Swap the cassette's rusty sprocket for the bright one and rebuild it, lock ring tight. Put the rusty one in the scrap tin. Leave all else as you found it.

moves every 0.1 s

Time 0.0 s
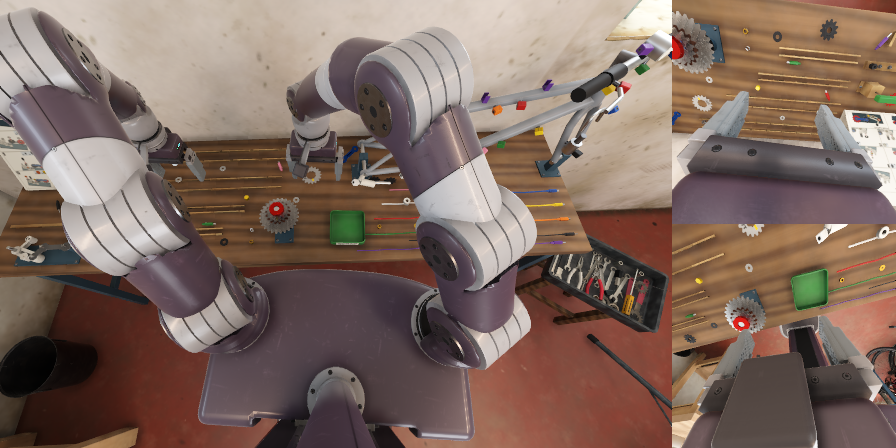C566 R485652350500600500600500493094e515550305 L400657352500600500400500506094e425548310

R501499499 L501499499
B501504501
B503516503
B505530506
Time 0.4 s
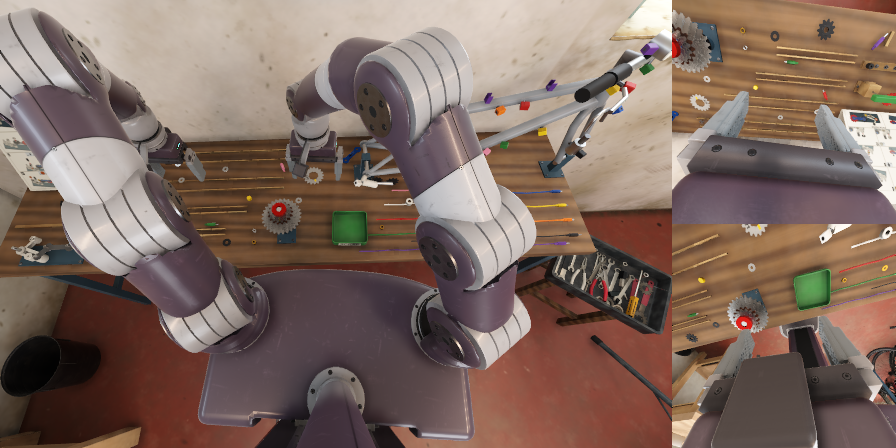C566 R484651351500600500600500493094e513550306 L399656353499600500400499506094e422549311

B507542509
B508550510
B508553511
B508550510
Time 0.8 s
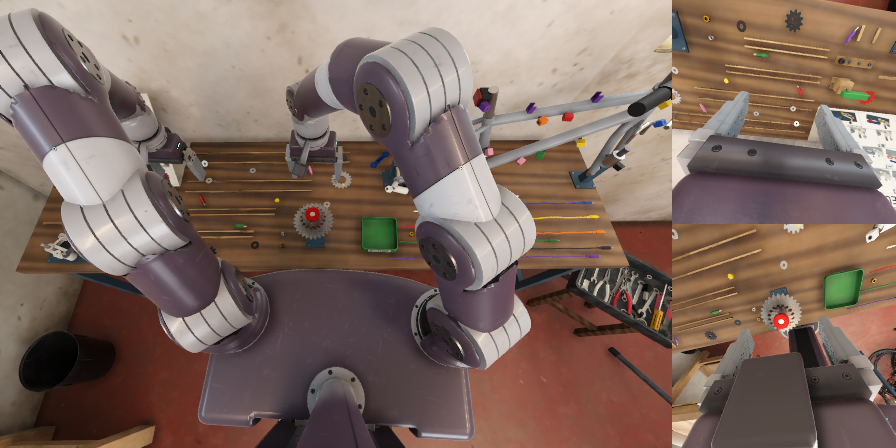C566 R486652350500600500600500493094e519550304 L400657352500600500400500506094e429549310

B507541508
B505528506
B502513503
hold
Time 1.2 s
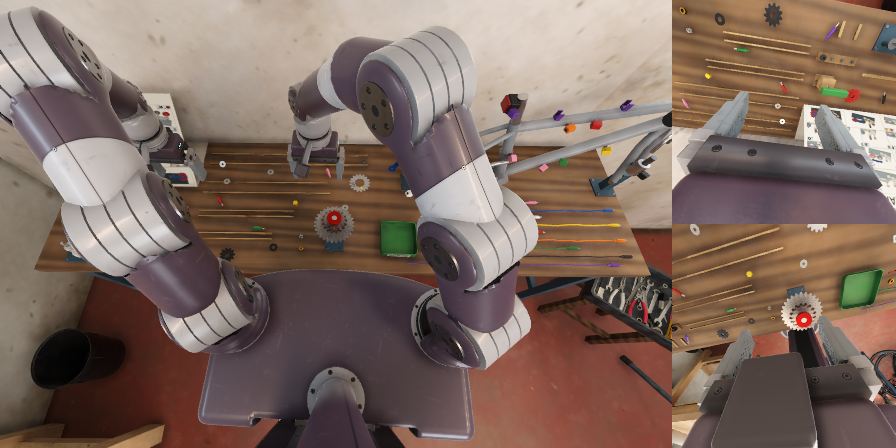C566 R487652350500600500600500493094e518550305 L401657352500600500400500507094e427548309

hold
hold
hold
hold
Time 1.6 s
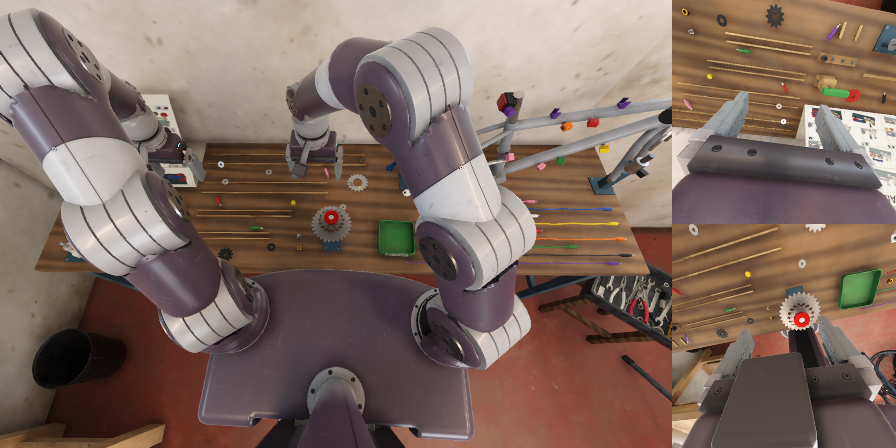C566 R485651351500600500600500493094e515550305 L400657353500600500400500506094e424549310

hold
hold
hold
R509501496500499500500 L510500497500509500500
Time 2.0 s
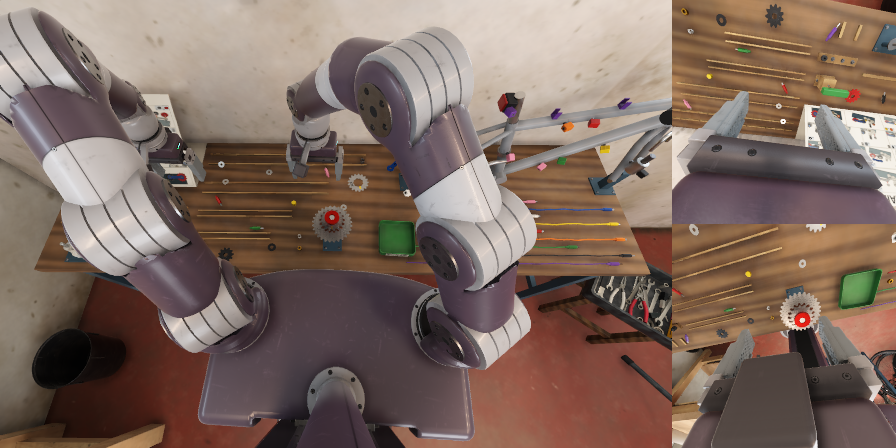C566 R486652350500600500600500494094e515550305 L400657352500600500400500508094e425548310

R516505494500497500497 L520504496500520500493
R529509490500495501500 L536507493501535500500
R540512486500493501500 L549509491501549500495
R547513483500492500500 L557510489500556500500
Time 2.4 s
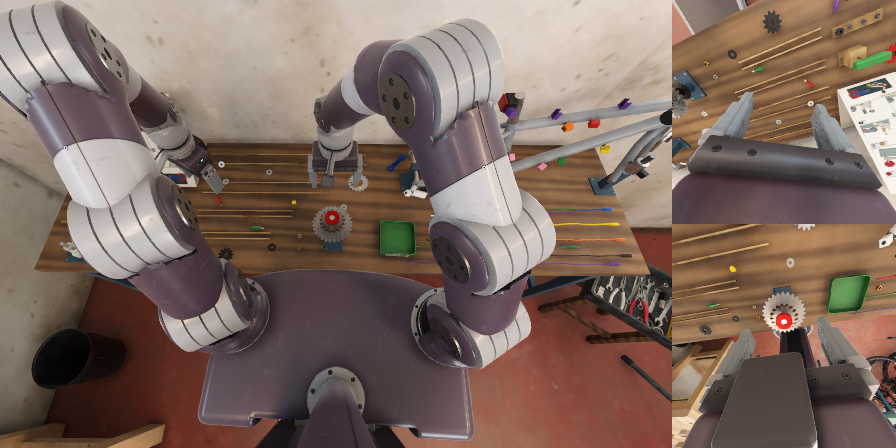C566 R499656346499600500600501502091e521548304 L417661350500600500421499561082e432547310

R548514483500492499495 L559511488500559500494
R547514483500492499500 L558512488500559500500
R546514484500492500500 L558512489500559499495
R547514484500492500500 L559512489500560499500
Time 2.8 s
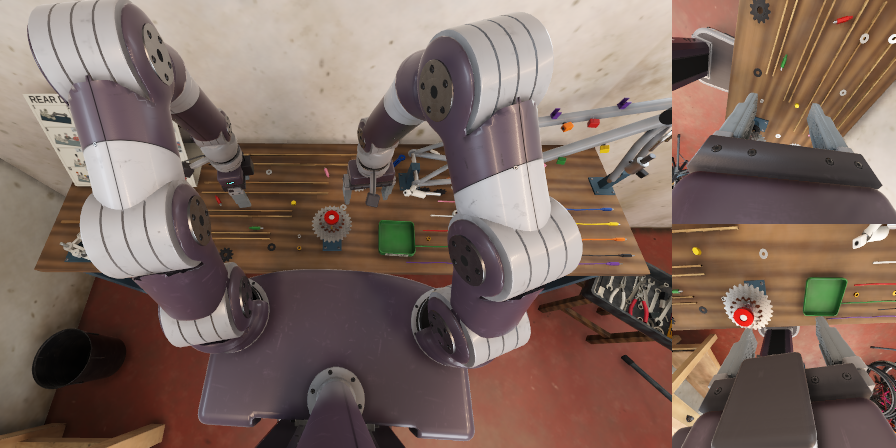C566 R518663339499600500599501514086e529546304 L441666345499600500495500600071e444546312

R547514483500492499496 L559512489500560499494
R547515483500492499500 L559512488500559499500
R547515483500492499500 L559512488500559499495
R547514483500492499500 L559511489500560499500
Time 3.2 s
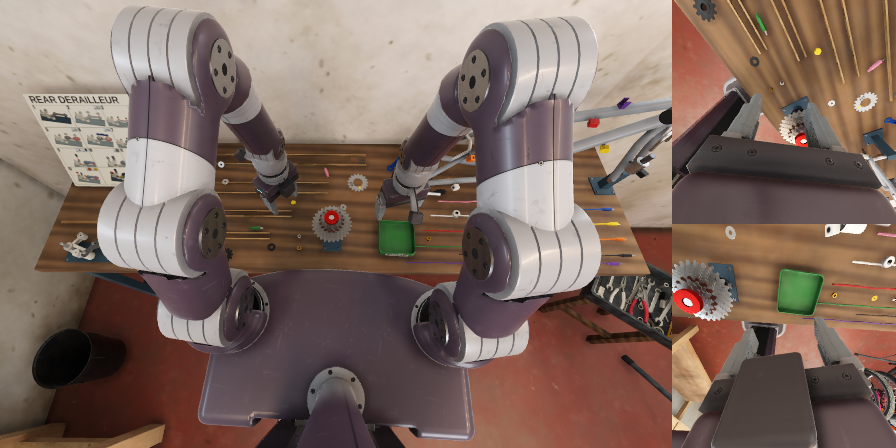C566 R538669332499600500597501525082e539547306 L465671341499600500574501568060e458549313

R544513484500493499497 L559511489500560499495
R534510488500495499500 L558512489499558499500
R522507492500496499500 L555511489499555499500
R511503495 L542508492500542498500
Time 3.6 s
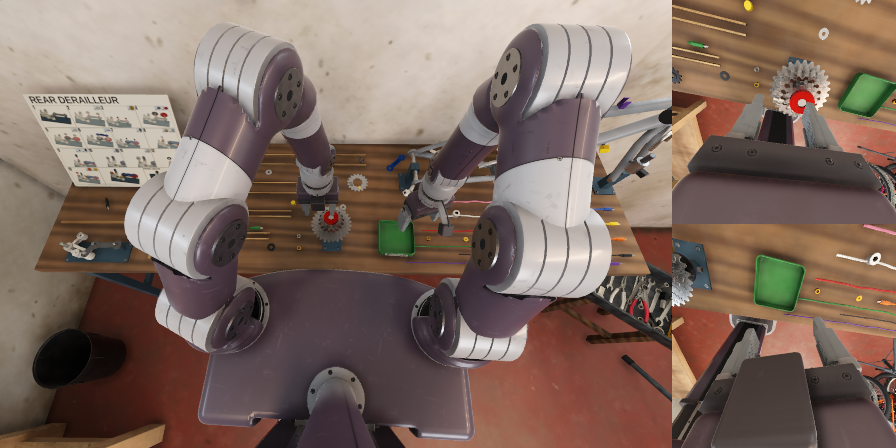C566 R550673328499600500594501533079e548549308 L488676336498600500600502492055e474553313

L527505494500528498500
L512502497500514498500
L504500499500504499497
L500500500500500499497
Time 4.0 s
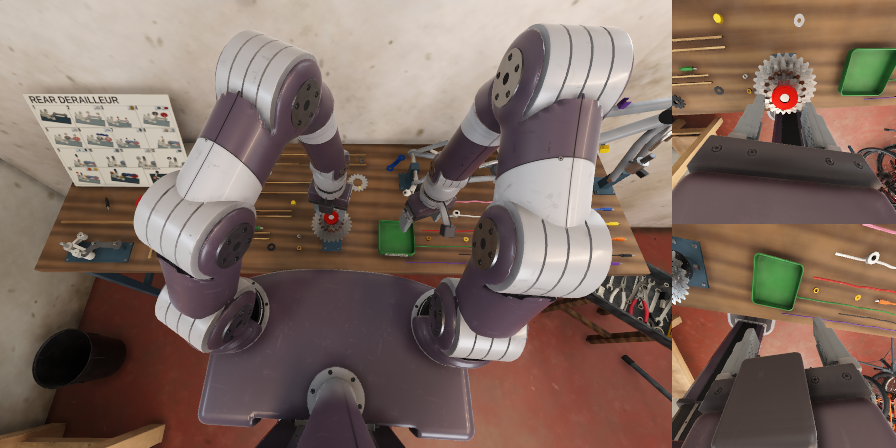C566 R550673328499600500594501533079e549549308 L493677335499600500597501474052e479555312

hold
L500499499
hold
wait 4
R499499499 L499499498
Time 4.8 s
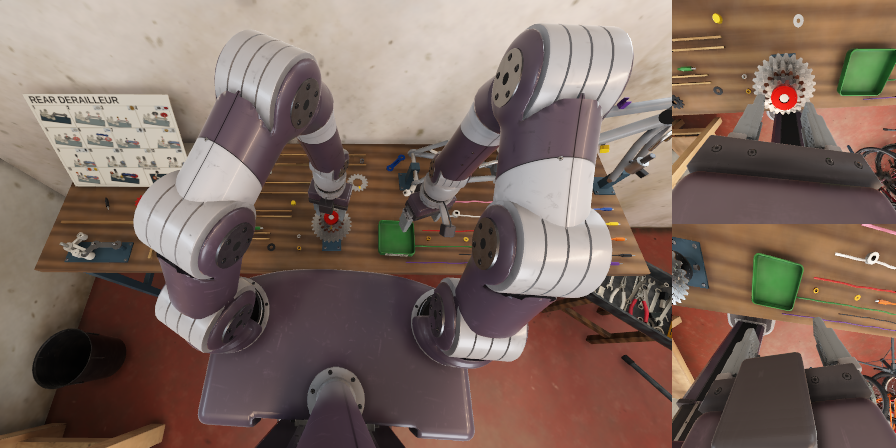C566 R550673328499600500595501533079e549549308 L493677335500600500597500474052e479555312

hold
hold
L499499499
hold
L499501500
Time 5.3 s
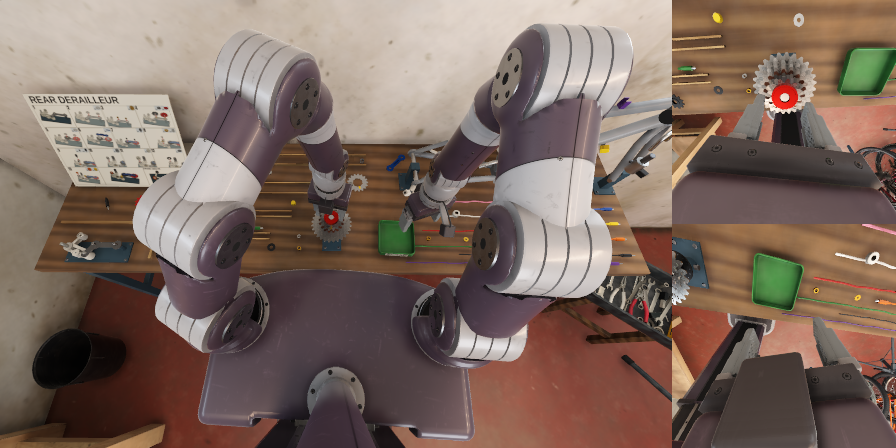C566 R550673328499600500595501533079e549549308 L493677335500600500597500474052e479555312

L500508501
L501515501
L501517501
L500515500
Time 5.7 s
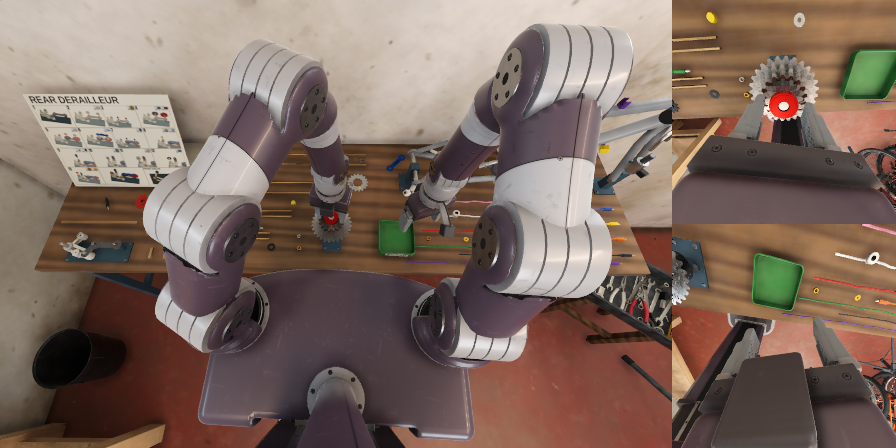C566 R550673328499600500595501533079e549549308 L493682336500600500597500474052e481559315

L500509500
L499503499500500500475
hold
hold
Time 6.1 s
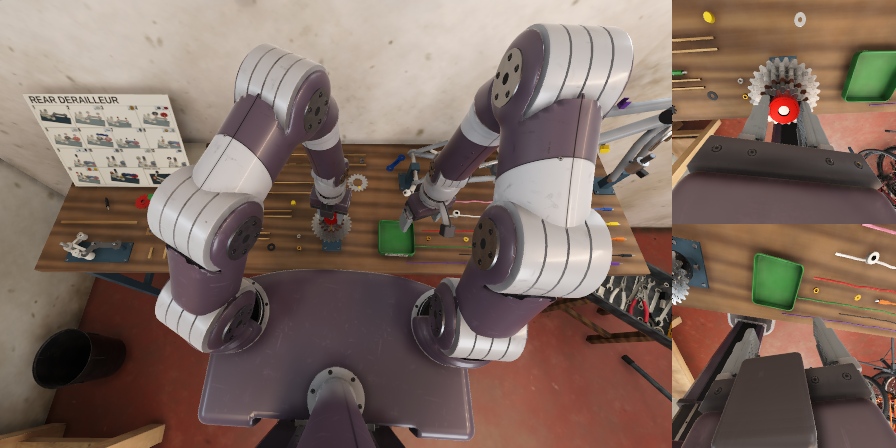C566 R550673328499600500595501533079e549549308 L493685336500600500597500474039e481561316

R499499499 L500499499
L500499499500496500500
L500499499500476500500
L500499499500453500500
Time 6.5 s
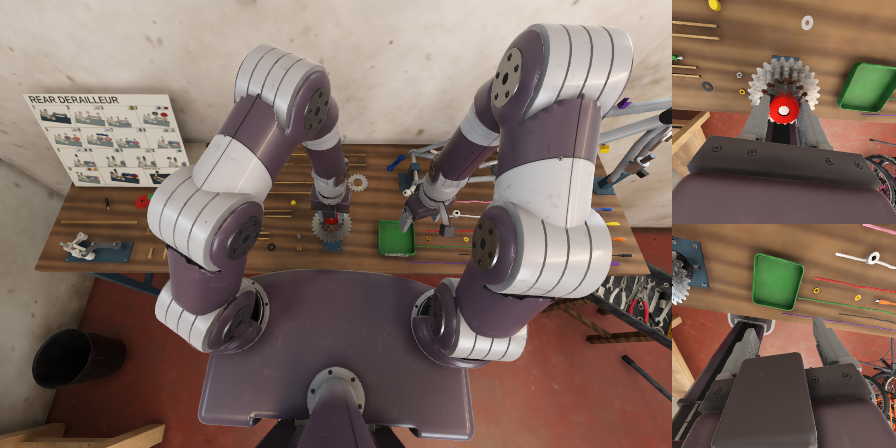C566 R550673328500600500595501533079e549549308 L493685336500600500600500497039e482561316

L500499499501441500500
L500499499501439500500
L500499499500440500500
L501499499500441500500
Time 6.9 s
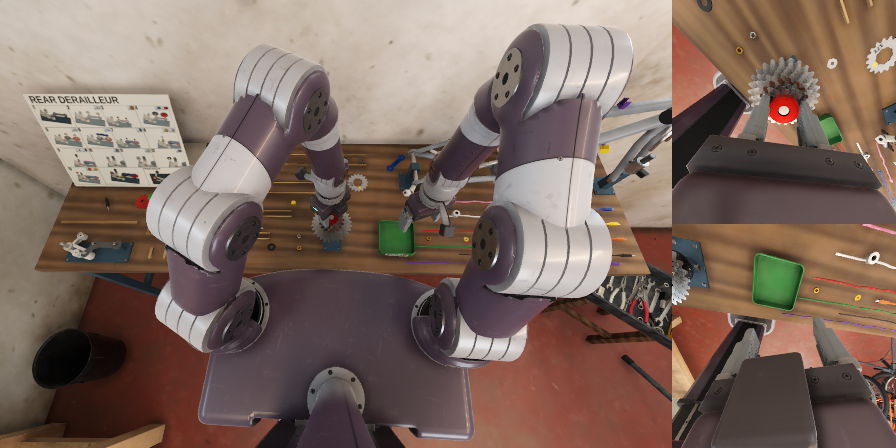C566 R550673328499600500595501533079e549549308 L493685336500600500574500568039e481561316

L501499499500441500500
L501499500500440500500
L501499500500440500500
L501499500500441500500
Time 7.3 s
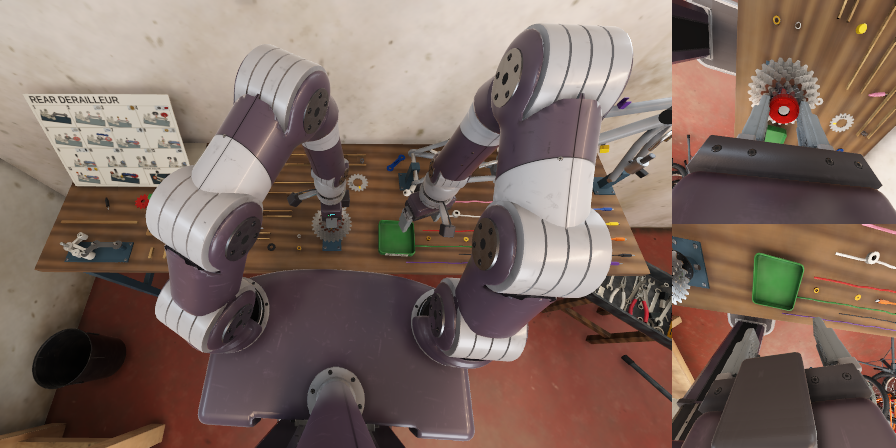C566 R550673328499600500595501533079e549549308 L493685336499600500484500599039e481561316

L501499500500440500500
L501499500500440500500
L501499501501440500500
L501499501501441500500
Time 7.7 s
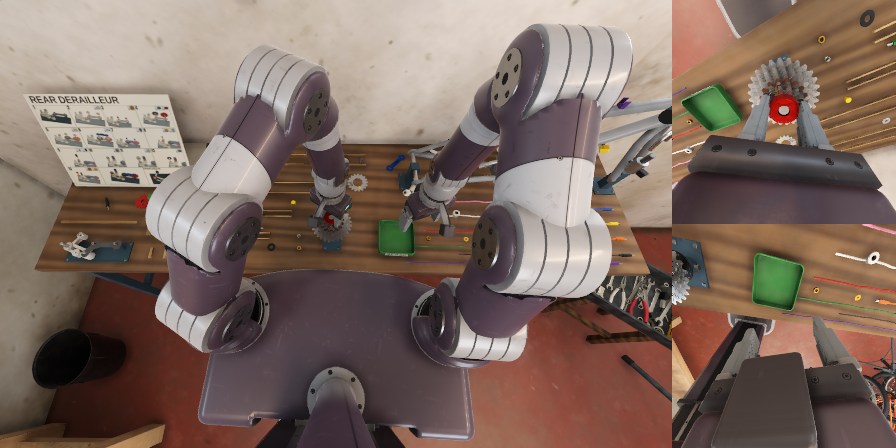C566 R550673328499600500595501533079e549549308 L493685336499600499420500560039e481561316

L501499501501441500500
L501499501501440500500
L500499501501440500500
L500499501501440500500
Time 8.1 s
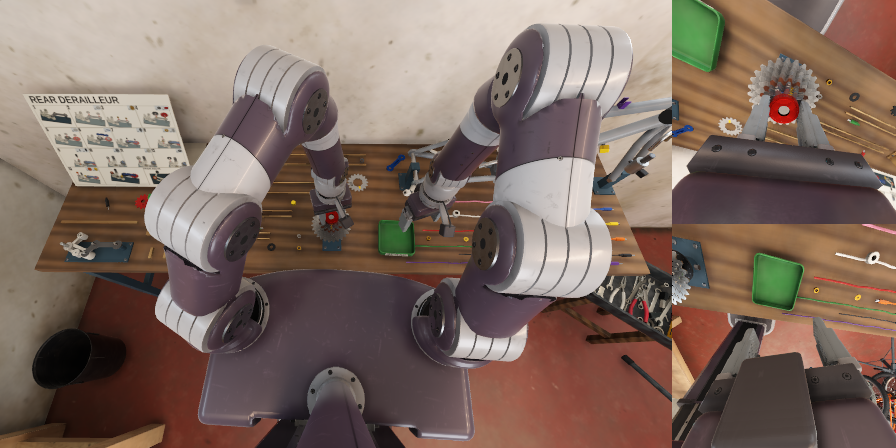C566 R550673328499600500595501533079e549549308 L493685336500600499406500466039e481561316

L500499501501440501500
L500499501501440501500
L500499501501441501500
L499499501500441500500
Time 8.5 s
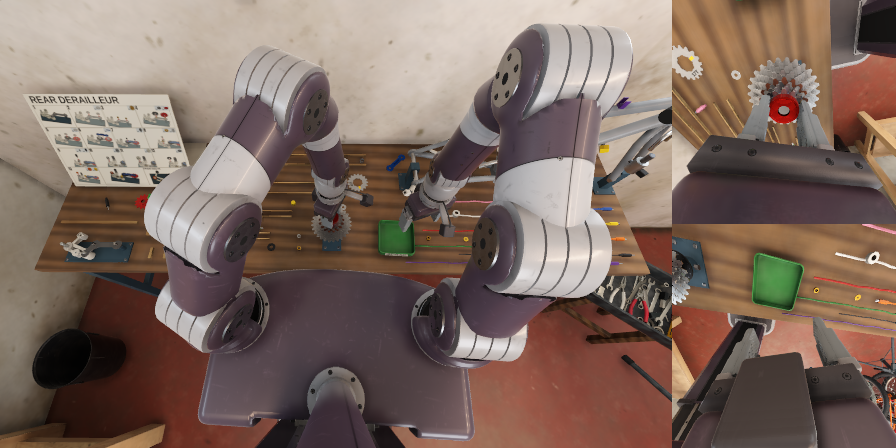C566 R550673328499600500595501533079e549549308 L493685336500600500466500406039e481561316

L499499501500440500500
L499499500500440500500
L499499500500441501500
L499499500500445501500
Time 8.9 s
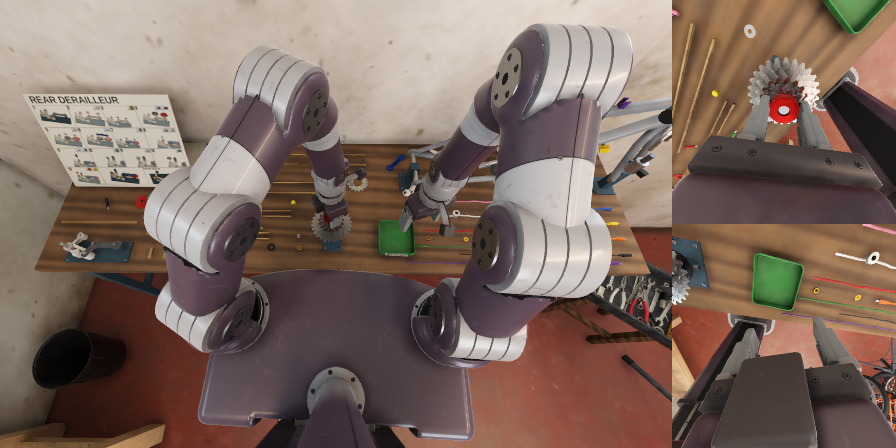C566 R550673328499600500595501533079e548549308 L493685336500600500550500413039e481561316

L499499500500464500500
hold
hold
hold
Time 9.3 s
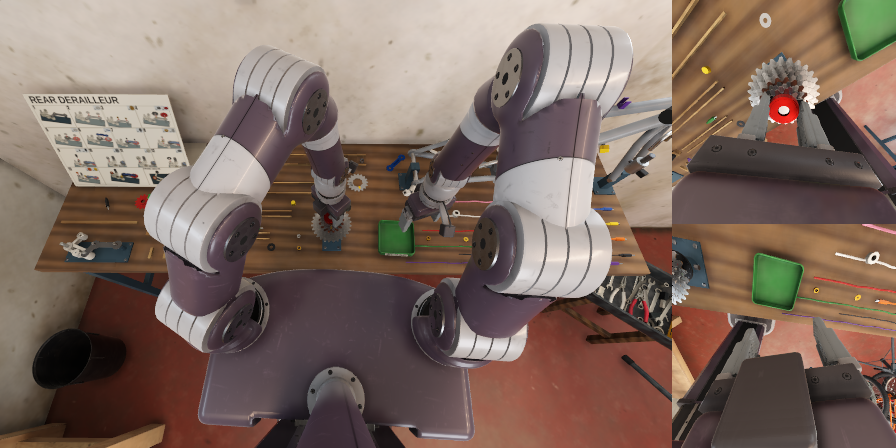C566 R550673328499600500595501533079e548549308 L493685336500600500567500426039e481561316

L499499499501500500514
hold
L499499499
hold
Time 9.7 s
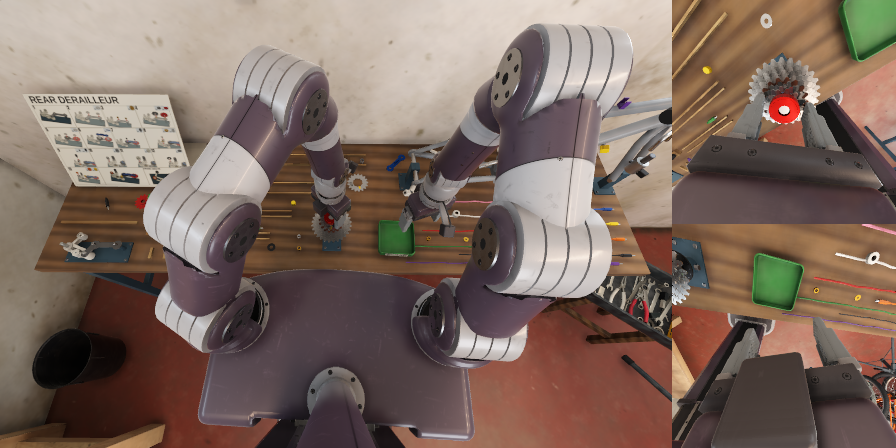C566 R550673328499600500595501533079e549549308 L493685336500600500567500426053e481561315

L500499499500514500500
L500499499500538500500
L500499499500555500500
L499500499500560500500
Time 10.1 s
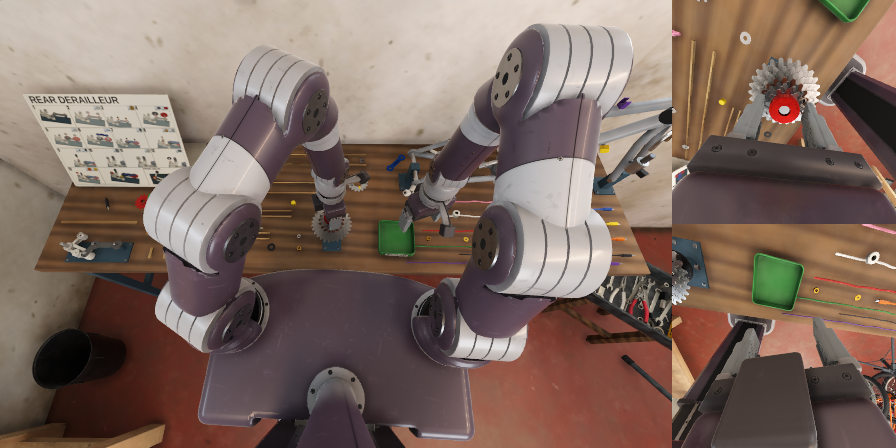C566 R550673328499600500595501533079e549549308 L494685336500600500516500401053e481561315

L499500499500561500500
L499499499500561500500
L500499499500561500500
L500499499499561500500
